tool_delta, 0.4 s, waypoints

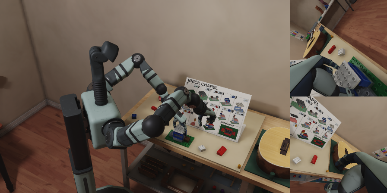R 281 1002 1173, 0 100 -1, 91 1 42, 45, tips 12 10 104, 19 68 105, 5 68 105, -8 34 55. L 185 1240 1403, 2 100 3, -86 0 51, 38, tips 13 -5 105, 13 -74 106, 5 -37 53, -8 -36 47. Base. Camera 1335, -1 58 81, 100 2 0

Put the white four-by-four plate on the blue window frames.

R500500500500500500501t500500500i500501500m500501500r500500499 L499498508500500500486t501465493i503536493m500500499r500500500 B500500500
